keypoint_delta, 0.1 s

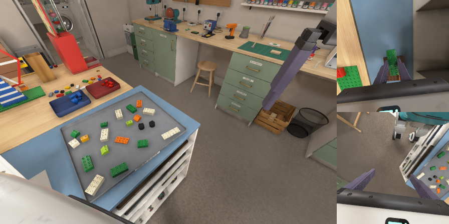R 269 179 183, 0 100 0, -94 0 34, 128. L -761 500 108, 1 100 0, 74 0 -67, 30. Base. Head 20 45. Camera 1368, 0 71 71, 100 0 0

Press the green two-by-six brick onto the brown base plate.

R500500500 L474503471476501518522501478 B500500500 E499500
